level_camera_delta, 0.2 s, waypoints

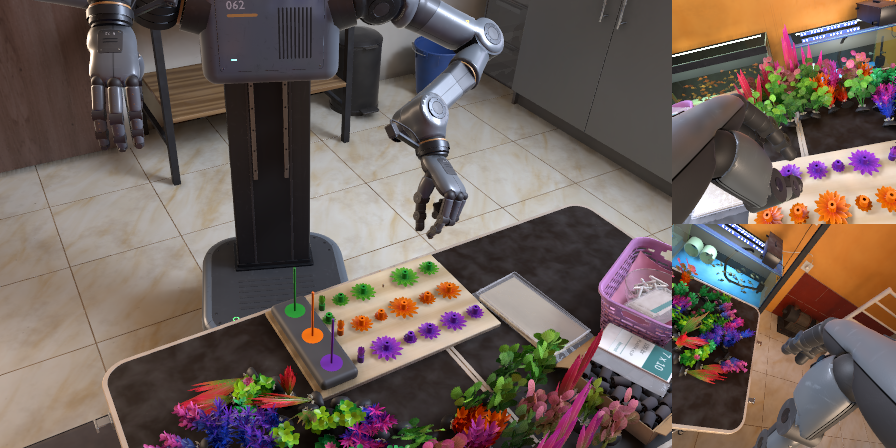R -291 474 883, 0 100 0, 15 0 -99, 96, tips 17 -13 122, 29 106 123, 6 107 125, -18 107 121. L 195 745 993, -27 90 -35, -66 9 75, 7, tips 17 -30 124, 25 -63 125, 6 -44 75, -13 -40 67. Camera 929, 2 60 80, 100 -3 0

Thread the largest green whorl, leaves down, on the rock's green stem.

R500500500 L498527523507499509501t500500500i500499500m500500500r500500500
